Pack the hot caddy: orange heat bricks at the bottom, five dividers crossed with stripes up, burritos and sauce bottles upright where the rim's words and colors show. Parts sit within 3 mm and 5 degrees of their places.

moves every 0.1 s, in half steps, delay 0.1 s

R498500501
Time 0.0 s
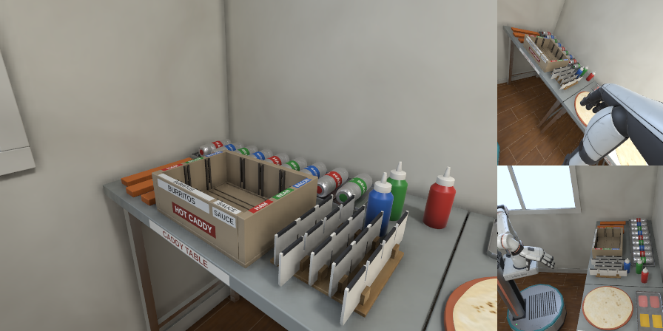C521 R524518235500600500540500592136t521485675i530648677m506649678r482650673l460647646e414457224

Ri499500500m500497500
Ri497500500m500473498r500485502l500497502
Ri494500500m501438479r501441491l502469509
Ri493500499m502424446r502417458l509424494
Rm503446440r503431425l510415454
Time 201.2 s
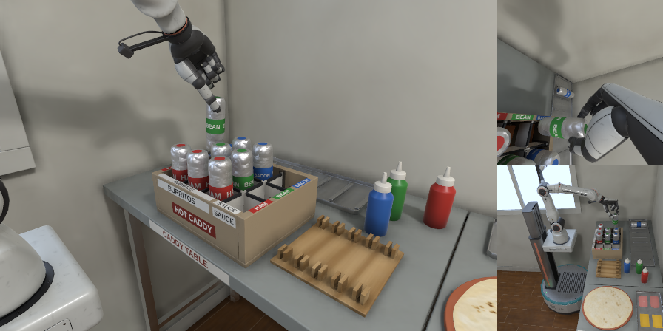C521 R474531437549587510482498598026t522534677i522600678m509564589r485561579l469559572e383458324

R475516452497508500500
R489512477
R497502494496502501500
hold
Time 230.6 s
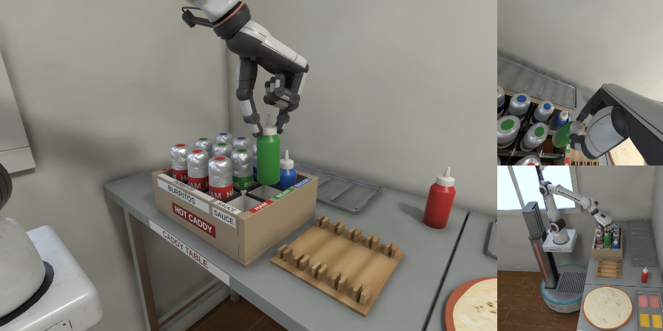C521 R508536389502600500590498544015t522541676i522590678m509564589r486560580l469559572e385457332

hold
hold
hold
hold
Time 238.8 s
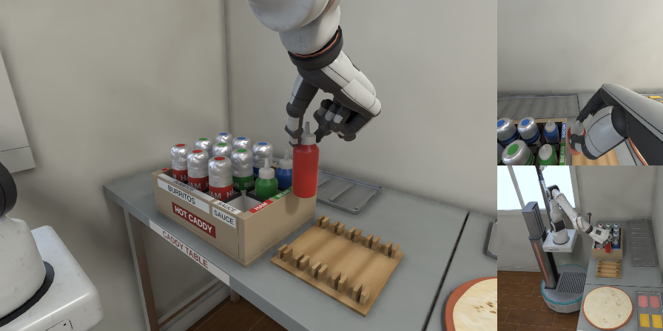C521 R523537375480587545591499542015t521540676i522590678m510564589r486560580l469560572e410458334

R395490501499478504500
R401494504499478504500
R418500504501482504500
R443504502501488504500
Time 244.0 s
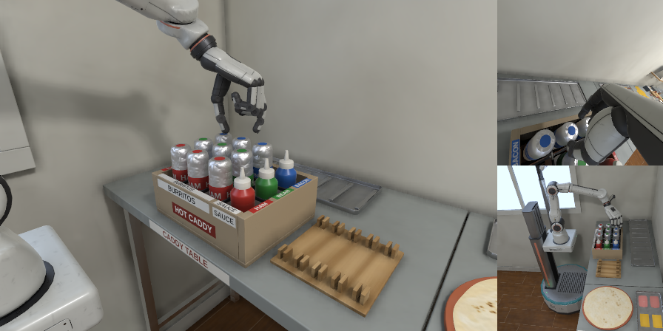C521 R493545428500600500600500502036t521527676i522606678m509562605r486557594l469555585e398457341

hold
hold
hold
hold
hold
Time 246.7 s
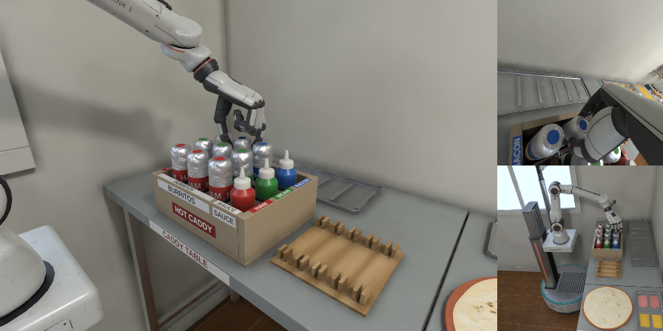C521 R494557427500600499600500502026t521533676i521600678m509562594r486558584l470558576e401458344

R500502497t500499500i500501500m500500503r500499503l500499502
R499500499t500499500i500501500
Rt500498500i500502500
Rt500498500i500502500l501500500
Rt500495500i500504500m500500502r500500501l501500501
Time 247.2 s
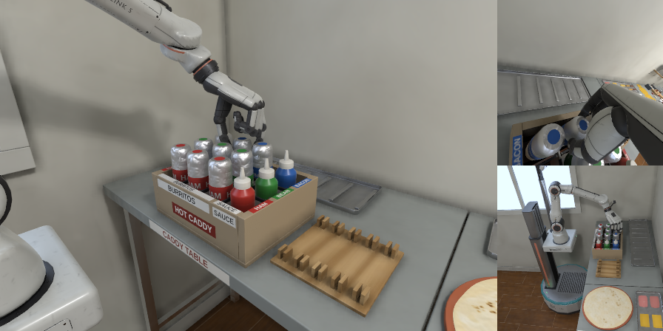C521 R494557427500600500600500502030t521531676i521603678m509562596r486557586l469557578e401458345

Rt500496500i500504500m500500505r500500503l500500502
R500498497m500500507l500500504
R500482497m500500506r500500503l500500502
R500458497r500500503l500500502
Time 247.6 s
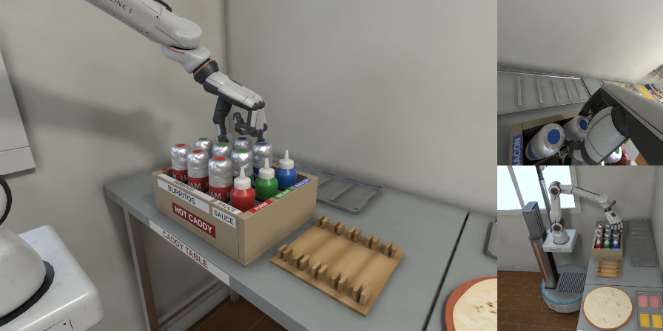C521 R494557427500600499600500502036t521527676i521607678m509562602r486557589l469557581e401458345

R497434497m500500502r500500503l500500502
R494420494r500500503
R483420480l500499502
R469430466
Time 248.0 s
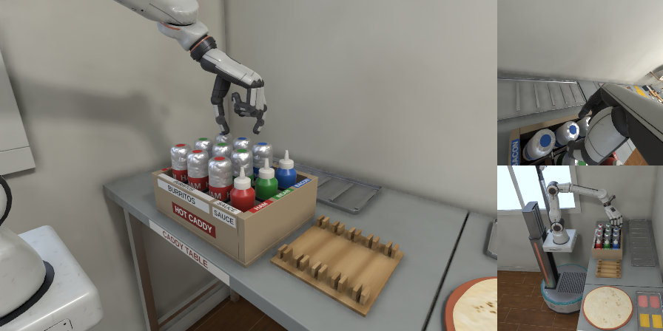C521 R493543426500600500600500502037t521526676i521607678m509562605r486557593l469557583e398457341

R467452463l501499501
R469472468l501499501
R481490480
hold
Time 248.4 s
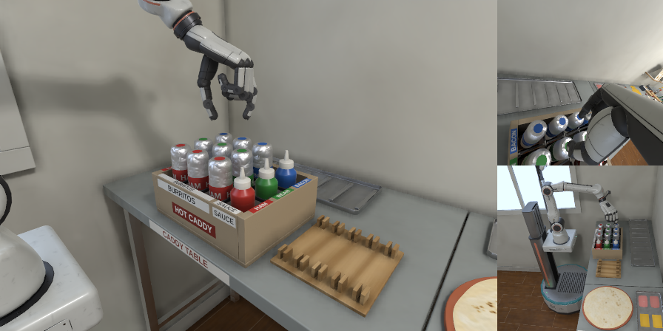C521 R486533419500600500600500502037t521526676i521607678m509562605r486557593l470556584e391457332

hold
R501500499
hold
hold
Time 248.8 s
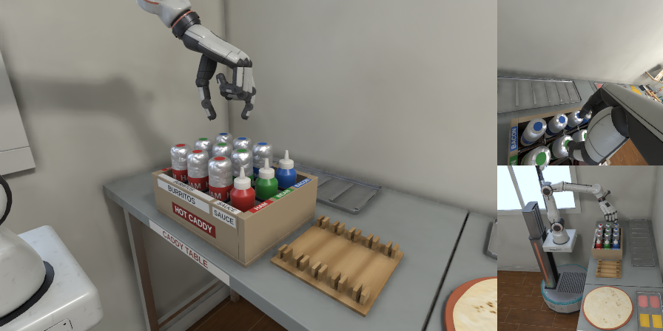C521 R486533419500600500600500502037t521526676i521607678m509562605r486557593l470555585e391457331

hold
hold
hold
hold
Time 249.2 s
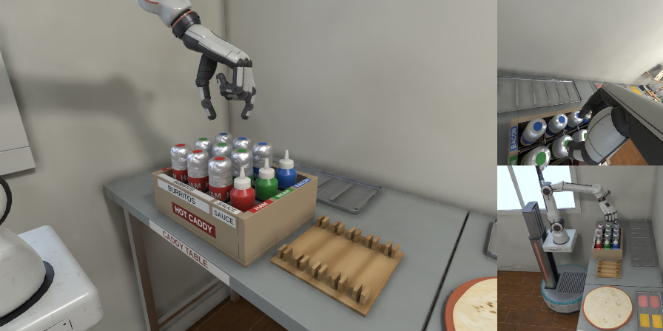C521 R486533419500600500600500502037t521526676i521607678m509562605r486557593l470555585e391457332

hold
hold
hold
hold
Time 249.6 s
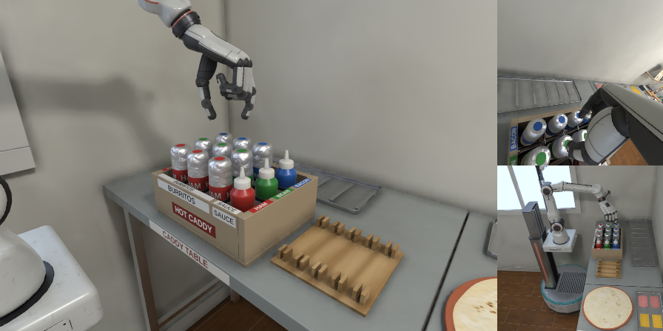C521 R486533419500600500600500502037t521526676i521607678m509562605r486557593l470555585e391457332

done
